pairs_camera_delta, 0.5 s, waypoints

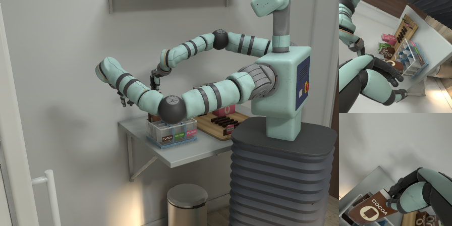R -64 -104 1648, -2 92 40, -51 -35 78, 0, tips 12 33 104, 19 45 105, 5 44 105. L -166 -37 1389, -18 78 60, -70 33 -64, 13, tips 12 -27 104, 21 -53 105, 5 -52 105. Base. Camera 701, -2 -94 -33

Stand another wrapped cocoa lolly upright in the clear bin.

R: position x=+1 y=+72 z=+25 rotation rx=+0.2 ry=-0.9 rz=-0.4 thumb thumb_x=+0 thumb_y=+14 thumb_z=-5 index index_x=-1 index_y=-6 index_z=-2 middle middle_x=-1 middle_y=-7 middle_z=-3 | L: position x=+0 y=+0 z=+0 rotation rx=-0.1 ry=+0.0 rz=+0.2 grip=+1 thumb thumb_x=+0 thumb_y=+0 thumb_z=+0 index index_x=+0 index_y=+0 index_z=+0 middle middle_x=+0 middle_y=+0 middle_z=+0
